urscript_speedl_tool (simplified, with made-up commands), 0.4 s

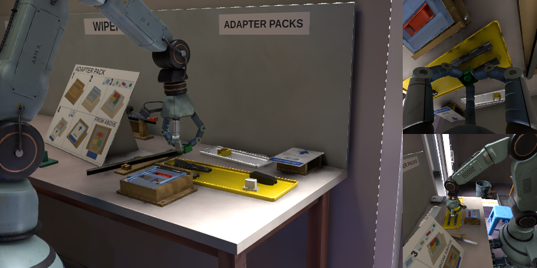R -59 340 1215, 8 100 0, 14 -2 99, 28, tips 0 -24 132, 15 8 130, -21 13 132. Base. Camera 414, -1 24 97, 100 3 0

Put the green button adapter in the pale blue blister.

speedl(in_tool([0.045, -0.216, -0.005, -0.01, -0.07, -0.02]), a=5)
rq_move(232)
set_thumb([0.000, 0.000, 0.000])
set_index([0.000, 0.000, 0.000])
set_middle([-0.003, -0.003, 0.000])
set_base([0.000, 0.000, 0.000])
